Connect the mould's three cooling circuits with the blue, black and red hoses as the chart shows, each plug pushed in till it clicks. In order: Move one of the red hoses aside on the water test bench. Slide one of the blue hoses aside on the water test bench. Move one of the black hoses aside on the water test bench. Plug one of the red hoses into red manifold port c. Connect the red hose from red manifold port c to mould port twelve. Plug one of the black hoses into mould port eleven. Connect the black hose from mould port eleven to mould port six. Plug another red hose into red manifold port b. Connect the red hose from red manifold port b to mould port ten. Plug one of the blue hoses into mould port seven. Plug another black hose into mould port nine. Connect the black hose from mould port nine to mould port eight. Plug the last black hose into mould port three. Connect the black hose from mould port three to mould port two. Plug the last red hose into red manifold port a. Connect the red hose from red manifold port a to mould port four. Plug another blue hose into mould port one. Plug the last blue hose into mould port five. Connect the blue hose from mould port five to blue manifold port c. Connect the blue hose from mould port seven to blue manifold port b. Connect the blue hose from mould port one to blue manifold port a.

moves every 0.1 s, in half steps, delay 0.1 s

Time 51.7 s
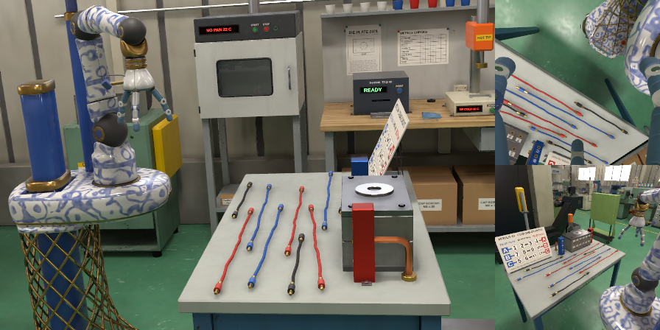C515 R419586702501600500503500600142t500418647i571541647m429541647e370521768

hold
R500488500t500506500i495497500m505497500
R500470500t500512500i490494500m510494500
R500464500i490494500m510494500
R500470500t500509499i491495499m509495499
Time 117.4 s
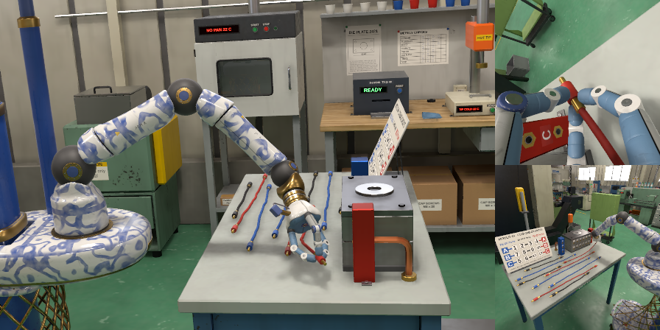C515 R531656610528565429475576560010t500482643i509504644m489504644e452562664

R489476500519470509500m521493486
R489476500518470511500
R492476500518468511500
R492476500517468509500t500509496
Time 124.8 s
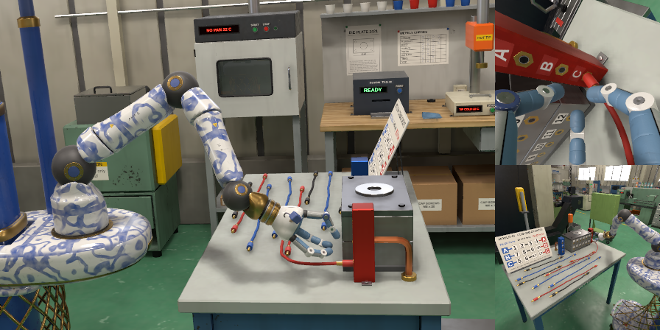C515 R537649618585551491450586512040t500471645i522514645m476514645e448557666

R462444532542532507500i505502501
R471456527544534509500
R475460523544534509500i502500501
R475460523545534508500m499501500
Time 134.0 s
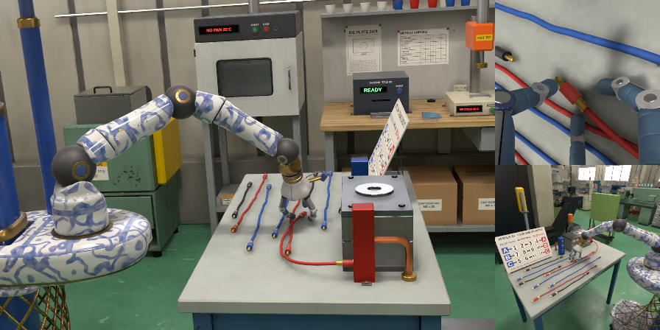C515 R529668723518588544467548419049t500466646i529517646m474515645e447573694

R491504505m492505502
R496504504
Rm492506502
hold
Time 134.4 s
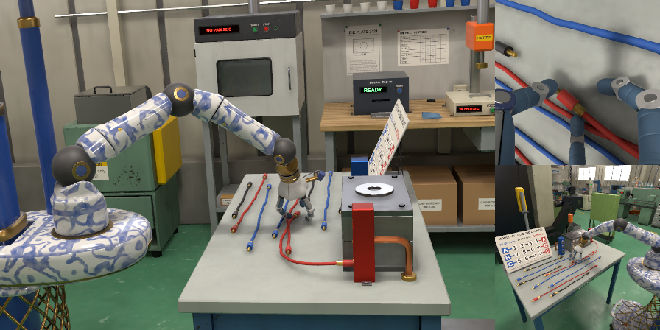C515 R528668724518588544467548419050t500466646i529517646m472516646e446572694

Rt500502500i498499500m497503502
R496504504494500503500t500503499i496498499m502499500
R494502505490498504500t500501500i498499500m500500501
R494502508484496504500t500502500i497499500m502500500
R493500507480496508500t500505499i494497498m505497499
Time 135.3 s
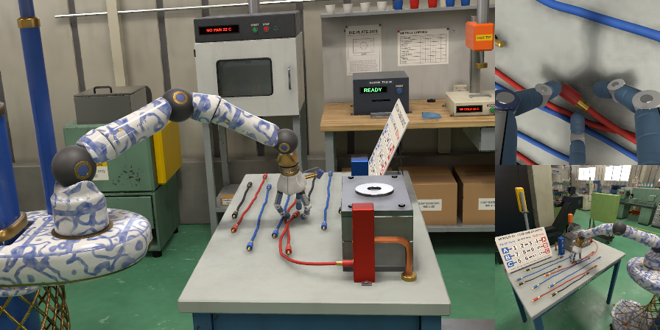C515 R525669726509597524467526409045t500469647i527515646m474515646e444579702

R496498504487498504500
R497500503493498504500m497501501
hold
hold
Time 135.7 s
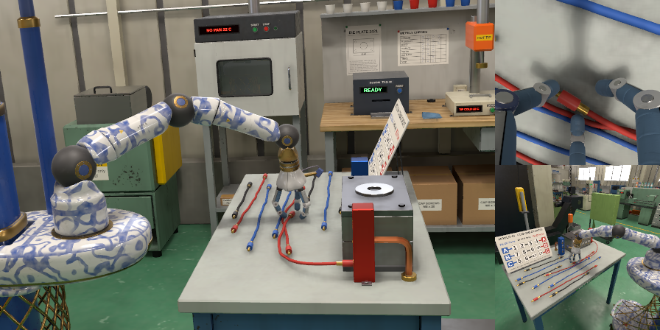C515 R524669726505598517468518407048t500468647i528516647m472516647e444581703

hold
R500506500m499501501
R500512500
R500512500
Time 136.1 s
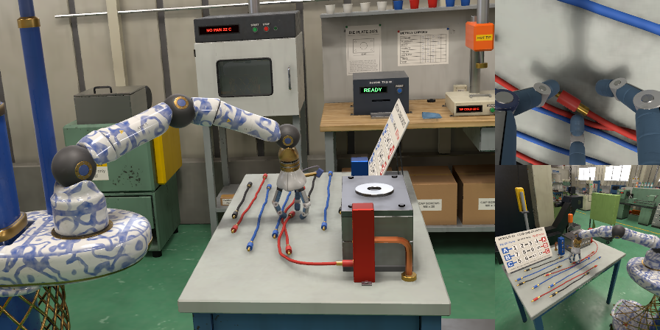C515 R524669726505598517468518407048t500468647i528516647m471516647e444582703

R500512500499500499500
R501510501m499502501
R501508501
Rm499503501
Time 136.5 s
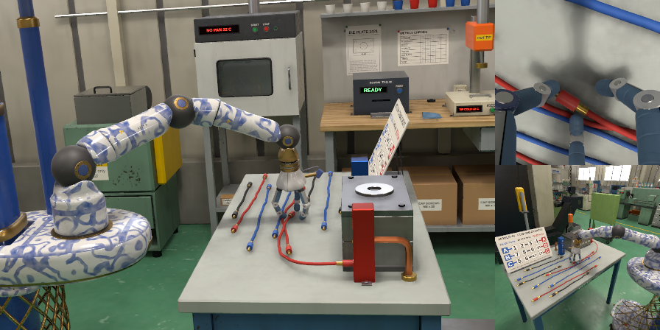C515 R523669726505599516468517407047t500468647i528516647m472515646e444582703

hold
hold
Rm499503502
hold
Rm500504502
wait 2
R501508501503500497500t500506500i495497500m505499501
R503508500504500496500t500511500i490494500m509496500
R501508499506500495500t500512500i489494500m510494500
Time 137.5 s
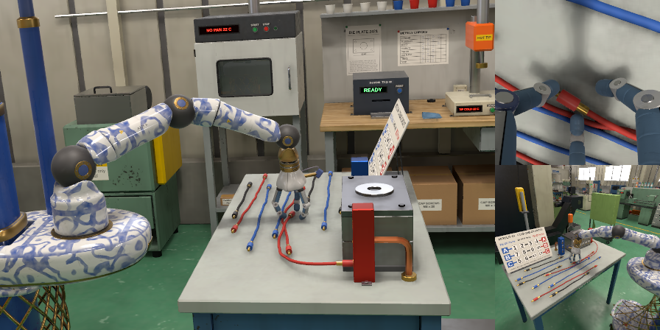C515 R523669726505598518468518407044t500471647i526515647m473515647e444581703

R501510499507500496500t500512500i489494500m500501500
R503508500507500496500t500512500i489494500
R503508500506502495500t500504498i495497497m507498498
R500508500506500495500t500506497i492495496m514494497
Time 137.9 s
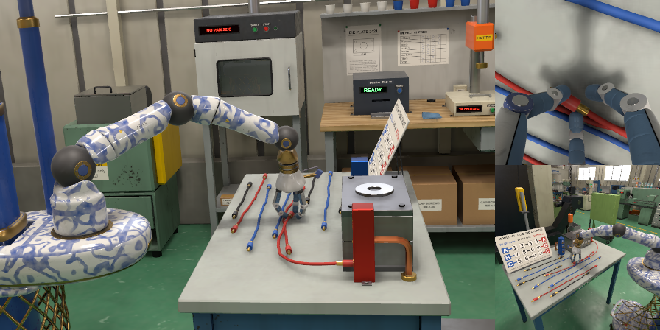C515 R524669726507597522468523408023t500485647i513508647m475513646e444578702

R500508500506500495500t500508495i491494494m518491495
R503508500507500496500
R503508500507500496500i495497497
R501508499509500495500i498499499
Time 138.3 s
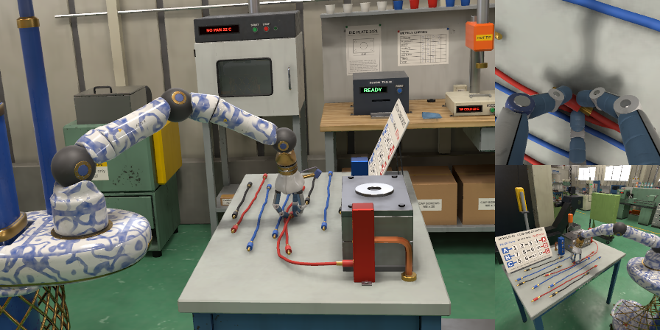C515 R523669726509596527469528409014t500484646i506502642m480511646e444576701

R501508499514500492500t500509496
R501508499522500491500
R502506496527500488500
R502508496532500487500
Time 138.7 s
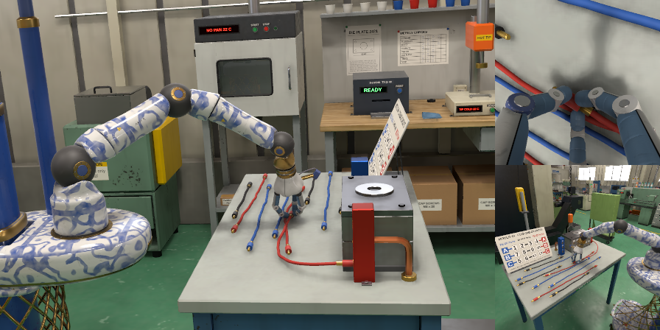C515 R523669725513591539470541414014t500484647i506502642m481511645e445571696

R500508497535500487500
R501508499535500487500
R501510499535500487500
R499510499535500487500e525506453
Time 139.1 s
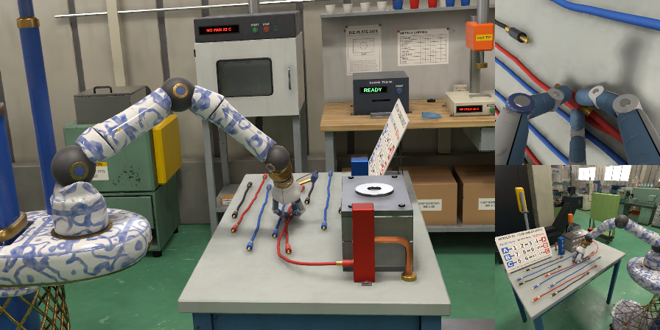C515 R523668725520578559475563426013t500483647i508502643m483510644e449567684

R499508499535500487500
R500508500535500487500
R500506497535500487500m506497498
R499500496532500487500t500502500m505499499
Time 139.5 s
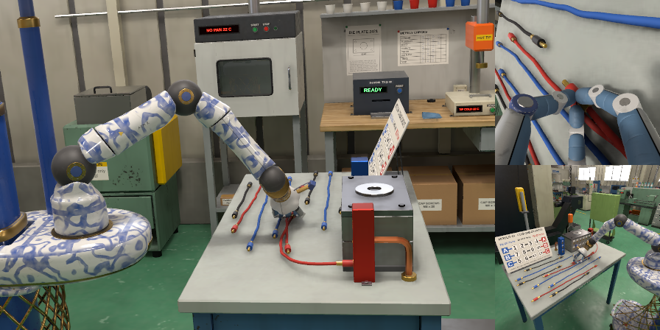C515 R523669725526559576481580444004t500491644i508502643m488505643e454571675

R500498497523502492500t500502499i494500498m505499499
R500498497
R500498500503500497500t500502499
R500500500t500503499i495498498m504499499
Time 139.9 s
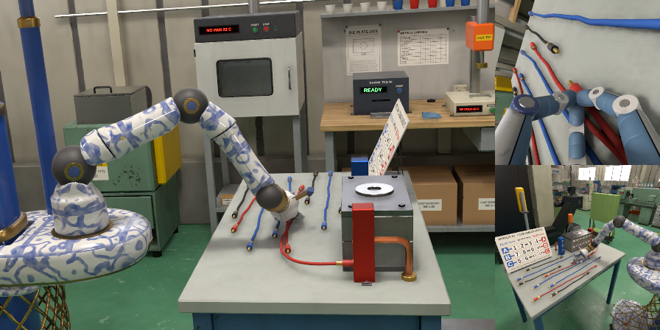C515 R523668724529548583484588455001t500491644i506503643m491504643e456573672

Rt500499501i500501501m498502502
R500500500t500498501i502502501m497503502
Rt500499501i501502501m497503502
Ri500501501m499501501
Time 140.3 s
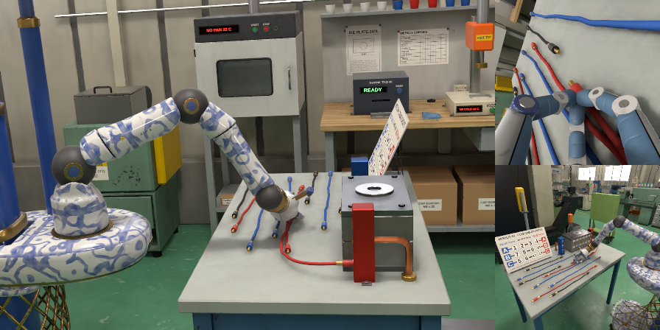C515 R523668724529547583485588455003t500490645i507503644m490505644e456573672

Rt500504498i495498498m504498498
Rt500506498i493497497m506497497
Rt500505498
Rt500503499i496498498m504499499
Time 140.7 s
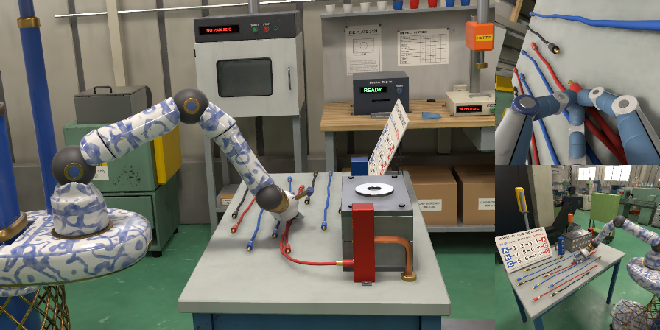C515 R523668724529547583485588455000t500492644i506503644m491504643e456573672

Rt500499501i500501501m498502502
Rt500496501i504502501m496504502
Rt500487502i512507502m489508503
Rt500479501i519511502m483511503
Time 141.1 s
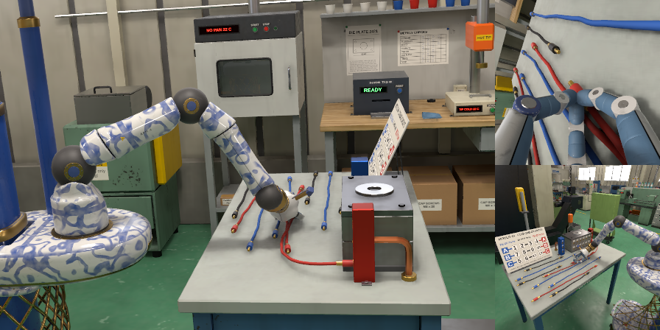C515 R523668724529547583485588455004t500490645i508504645m490504644e456573672

Rt500480501i518511502m484510502
Rm484510502
Rm486511502
Rm487511502
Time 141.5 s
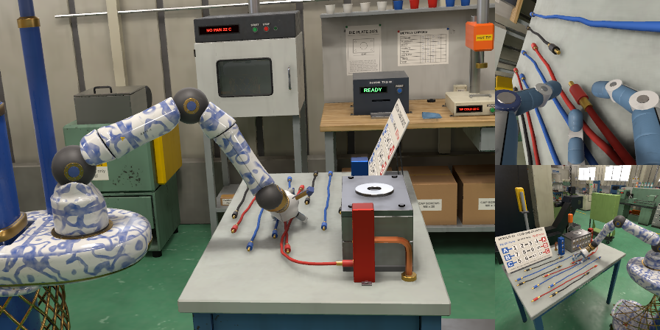C515 R523668724529547583485588455041t500469647i526515647m477510645e456573672

Rm489512502
Rm490513502
Rm490513502
Rm491514503
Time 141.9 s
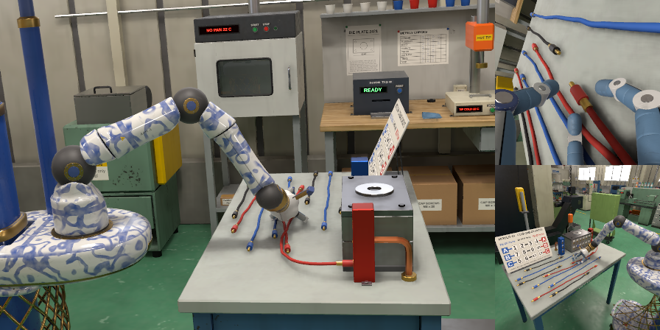C515 R523668724529547583485588455046t500468647i527516647m473512645e456573672

Rm491514503
R497490500m491515503
R497472500497500500500m492515503
R499468501490500504500m494513502
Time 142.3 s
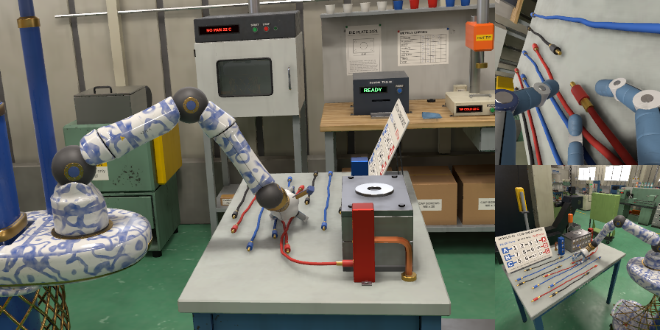C515 R523666724529548583485588455051t500468647i527516647m468519647e455570672

R501476501480500508500m500503500
R503484503473502509500m506493499
R503490503468502510500m507490498
R503492503467502511500m506491499
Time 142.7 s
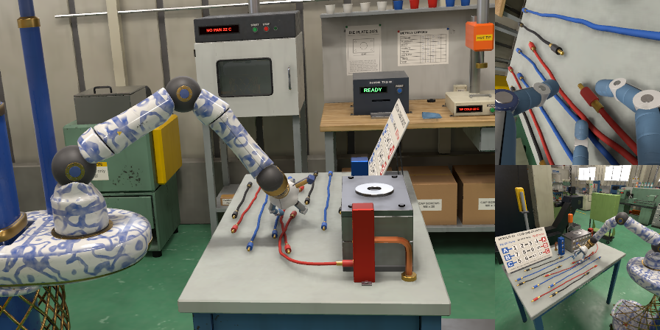C515 R523662724527561574480579442053t500468647i527516647m468523648e450563677

R503494503465502513500
R503494503465502513500
R503494503468502513500
R503494503468502513500
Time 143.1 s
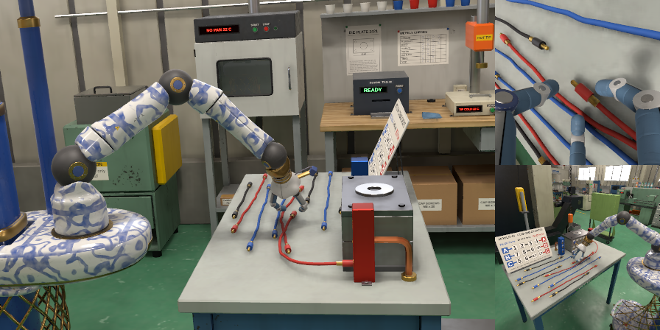C515 R523661724521580556472560425048t500468647i527516647m472517647e445562687

R503494503465502513500
R504494504465502513500
R503496506467502511500
R501498504468502510500
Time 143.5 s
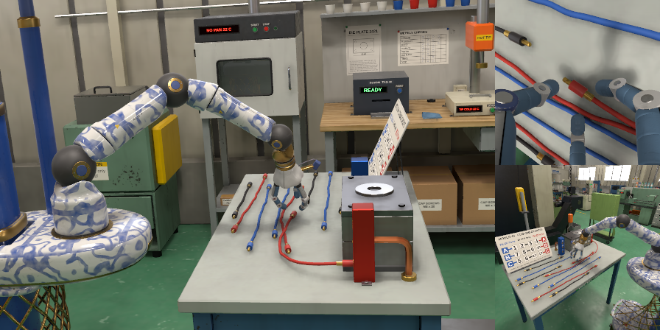C515 R524660725513593535466537413048t500468647i527516647m472516647e443568696

R501496501473502509500
R501498501481502506500
R501498501488500505500
R500498503493500504500
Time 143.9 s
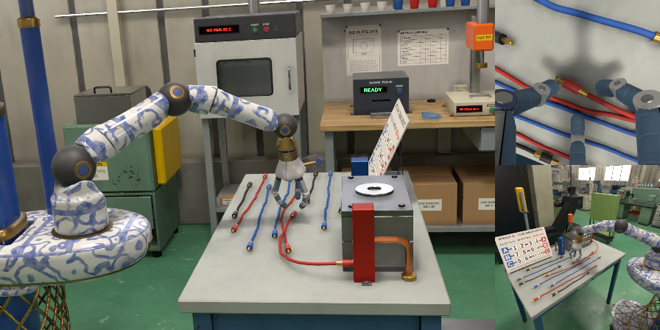C515 R524660725507598518464520409048t500468647i527516647m472516647e443574701

R500500500
hold
hold
R499502499509498498500t500501500i499499500m502499500
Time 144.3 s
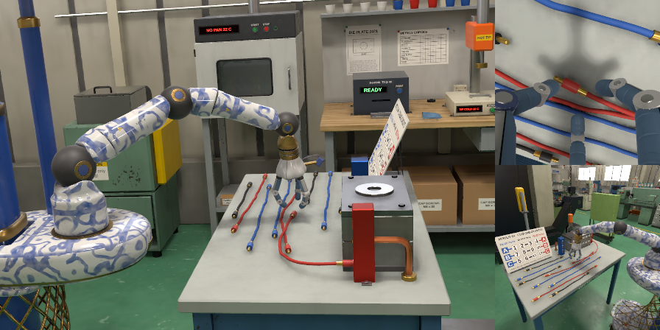C515 R524660725506599516463517409048t500468647i527516647m472516647e443575701

R499504499514496495500i498499499m502499499
R496508496520494492500t500505499i494496498m506496498
R496510496527492491500t500502500i498499500m502498500
R495510494532490490500i498499500m502499500e506470465
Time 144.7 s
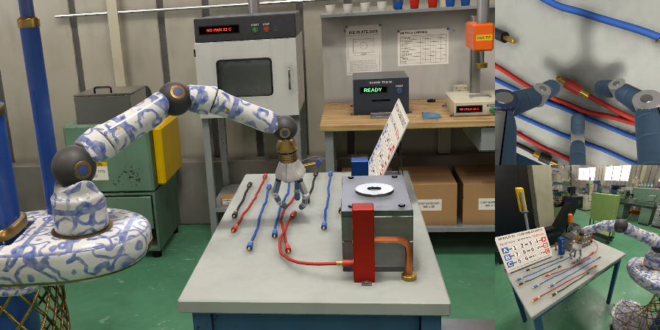C515 R524661725510595528468530410041t500470646i524514646m476514646e443569696

R495512494532490490500t500504499i495497499m505497499
R496514496526492490500t500501500i499500500m501499500
R499516496520494492500t500504499i495497499m505497499
R499520499511498498500t500499501i503502501m498501501
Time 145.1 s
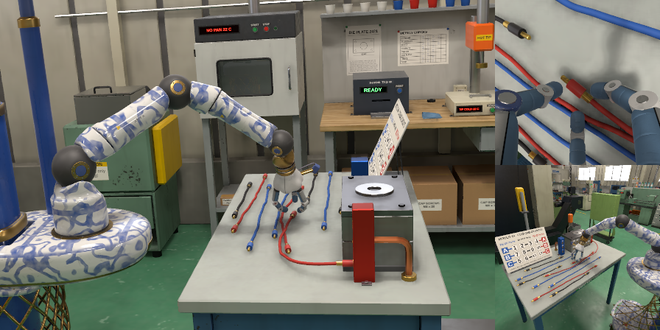C515 R523664724514587548476550417035t500473646i521512646m478512646e446566689

R499520499
R500512500m497502501
hold
hold
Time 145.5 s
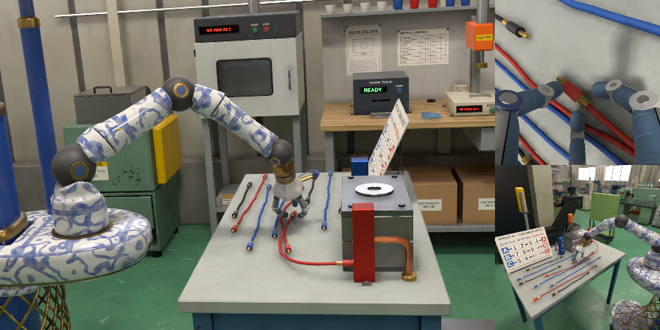C515 R523667724514585550477552418038t500472647i524514646m477513647e447567688

hold
R499504501
R500508500
R499508499
R499504499
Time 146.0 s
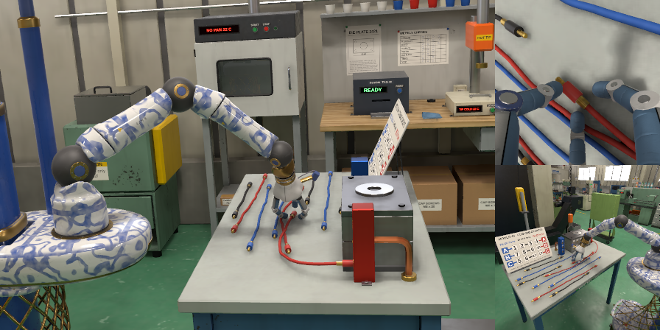C515 R523668724514585550477552418039t500472647i524514646m477513647e448568688

R500502500
R500502500
R500504500
R500504500t500497500i502501500m497502500
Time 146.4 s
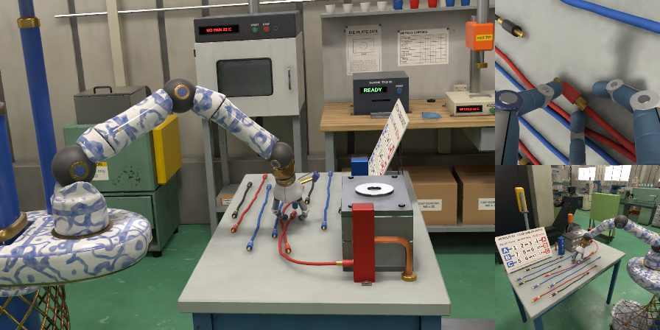C515 R523669724514585550477552418039t500472647i524514646m477513647e448568688

R499504501t500494500i506504500m493504500
R494504503i507504500m492505500
R493502504i508505501m492505501
R493502504i507505501m492505501
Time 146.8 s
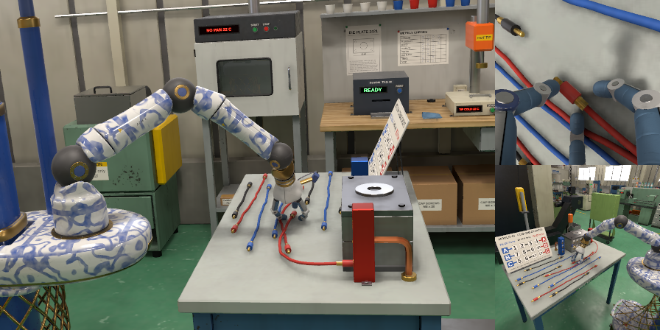C515 R522669724514585550477552418047t500467647i527514646m474514646e447568688

R493504504m493505501
R493504504i505505502
Rm494505502
Ri502505502
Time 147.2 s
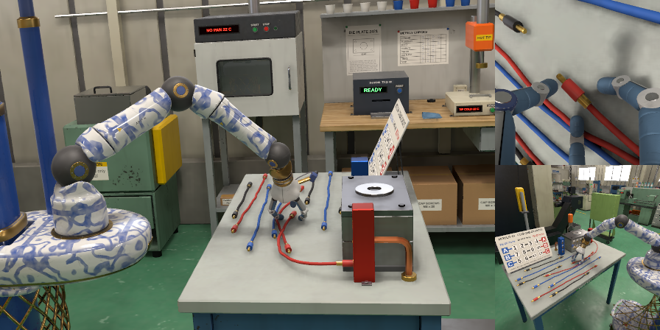C515 R521669725515585550477552418052t500466647i532516646m470516645e447567689

Rm495505502
Ri501505501
Rt500502500i498503501m499502502
R500506503494500503500t500503499i496501499m501500500
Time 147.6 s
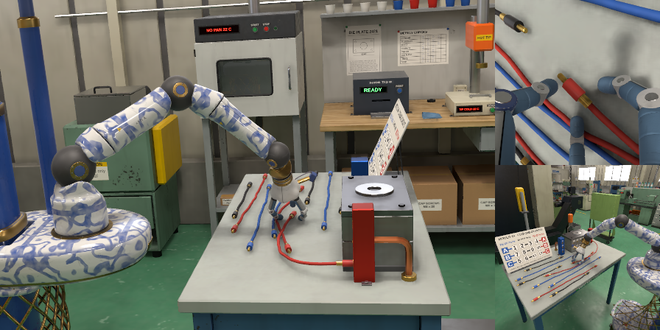C515 R521669725515585550477552418053t500466647i532516646m470517646e447567689

R498506504488502505500t500506498i492497498m506497499
R500504506481502506500t500509497i487495496m511495496
R503502506477504508500t500508498m510495497
R503500506473504509500t500496502i503502502m498502502
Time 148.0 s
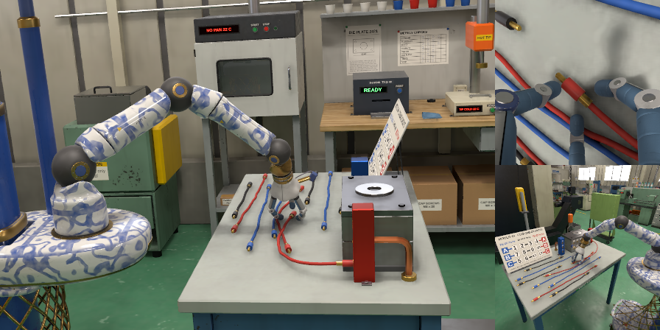C515 R521669726512590541474543413037t500474645i523513644m477513644e445570695

R503496506471504507500i507504503
R501498504476504506500t500493502m493504503
R501500504480504505500
R501498501486504505500
